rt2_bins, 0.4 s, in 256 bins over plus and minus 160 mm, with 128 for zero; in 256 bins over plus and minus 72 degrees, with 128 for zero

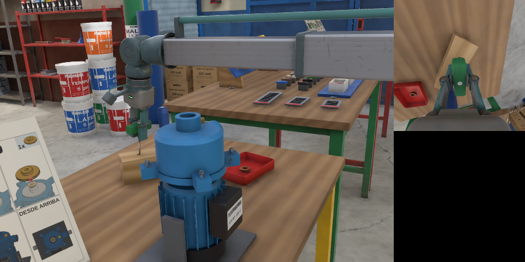R 1131 -62 135, 14 -3 -99, 97 -18 15, 21. Base. Camera 490 680 451, 50 -81 -31, -86 -51 -5

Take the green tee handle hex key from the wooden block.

0 110 137 177 125 130 157 224 128 128 128
